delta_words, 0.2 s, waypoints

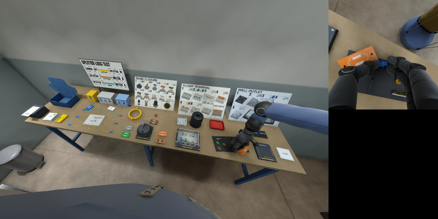R 534 798 334, -4 98 -20, -98 -8 -19, 19, tips 0 -22 176, 15 20 178, -15 20 178. Base. Camera 843, 0 74 67, 100 1 0

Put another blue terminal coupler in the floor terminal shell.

R left 1 up 1 tipaway 2 cw 17 open 5t500497501i500503501m500502501 B500500500
